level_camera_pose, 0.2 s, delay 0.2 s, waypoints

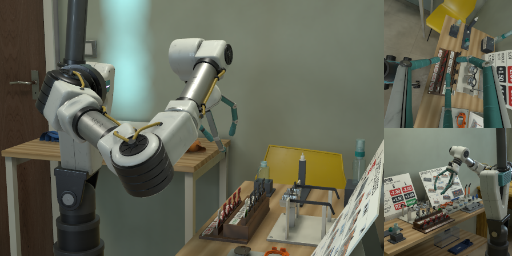R 78 316 1547, 30 79 54, 86 2 -51, 50, tips 0 -31 200, 27 16 199, -27 16 199. Camera 1348, 0 18 98, 100 0 0
R519579637530579554586502449050t500500500i500500500m500500500

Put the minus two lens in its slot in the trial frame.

R524598633518578560594504467050
